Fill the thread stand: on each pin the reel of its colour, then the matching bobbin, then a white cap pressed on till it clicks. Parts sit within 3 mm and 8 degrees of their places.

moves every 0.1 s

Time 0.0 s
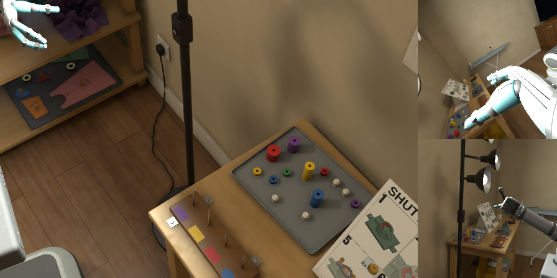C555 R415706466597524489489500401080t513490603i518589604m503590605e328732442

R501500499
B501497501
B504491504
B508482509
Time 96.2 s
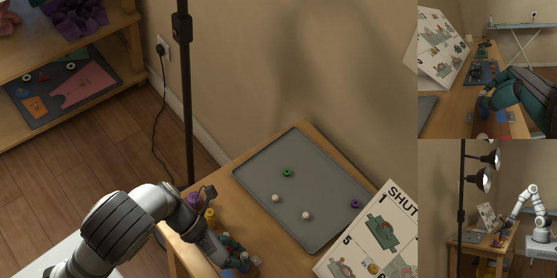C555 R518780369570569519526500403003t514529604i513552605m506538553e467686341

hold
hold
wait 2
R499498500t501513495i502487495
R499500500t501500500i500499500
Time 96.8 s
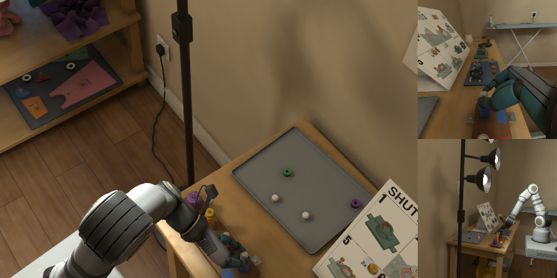C555 R518779369570569519526500403004t512529604i513553605m506538553e466686341

Rt500499500i500501500
Rt500499500i500501500
Rt500498500i500501500
Rt500498500i500502500
Rt500492500i500507500m500499503
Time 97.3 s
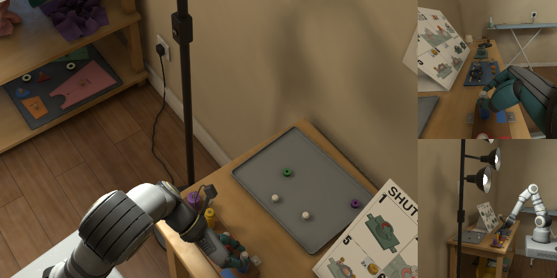C555 R518779369570569519526500403008t512526604i513555606m506538553e466686341

Rm500499506
Rt501494500i500503500m500498506
Rt501504500i500496500m499500507
R504496501i500494500
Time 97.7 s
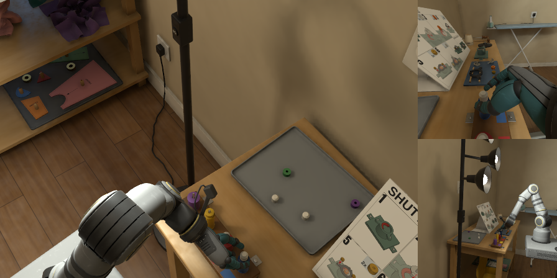C555 R518779369570569519526500403015t512520604i513560606m506536560e466686341

R508491503i500494500
R518489508500499500500t500504500i500494500m500500501
R529492514t500504500i501494500
R541496521500497499500i501493500
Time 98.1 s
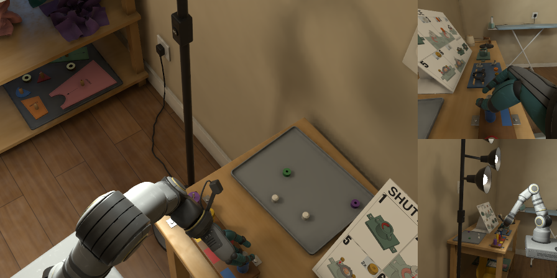C555 R522777371570569519526500404005t513526604i513552606m505536562e466686340

R551501526501495499500t500504500e535520501
R557504529501493498500t500501500i500497499e538524503
R559506531501492497500t500505499i501494498m500500499e537527505
R560507532501491497500t500501500i500499500m500501500e534529508
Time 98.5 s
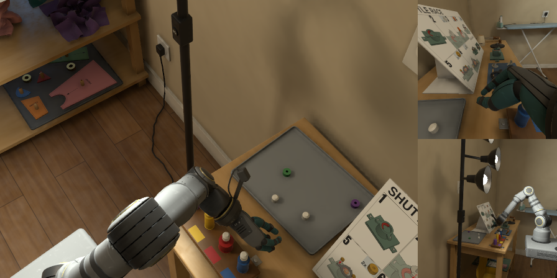C555 R538777381569568524532501405000t513530604i514546605m505536562e477693341

R560508533501491496500t500503499i500497499m500500499e531531510
R560509533501490496500t501506498i501494498m500500498e529532511
R559510533501490496500t500500501i500502500m500500501
R559511533501490496500t499499501m500500501
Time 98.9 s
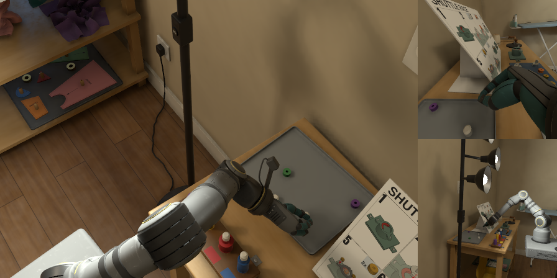C555 R557780391569565531540500409000t513533604i514543604m505537561e487703345

R558512534502491497500i499504501
R557513533502492497500
R553513531501493497500
R546513526501495498500
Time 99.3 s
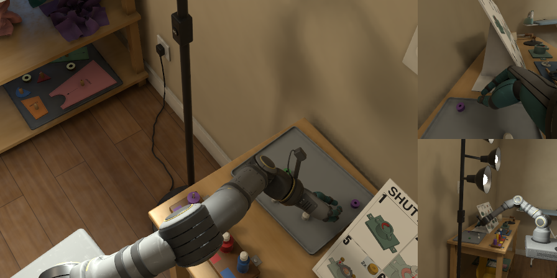C555 R574784402568563537548500412000t512532604i513547605m505537562e493715351

R537514522
R526513515501498499500
R515512509
R507508504
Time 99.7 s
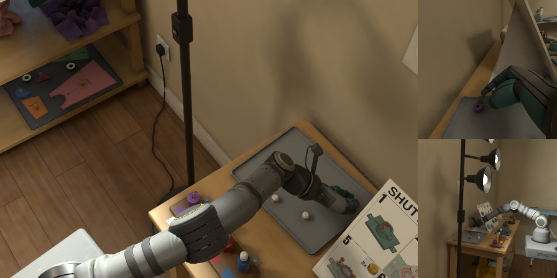C555 R584788408568562539550500414000t512532604i513547605m505537562e496725356

R503505502
hold
hold
hold
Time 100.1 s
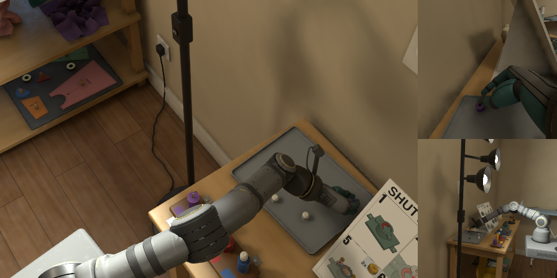C555 R585789409568562540551500414000t512532604i513547605m505537562e496726357

hold
hold
hold
R499499500
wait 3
R505509502
R510518504
R510522504
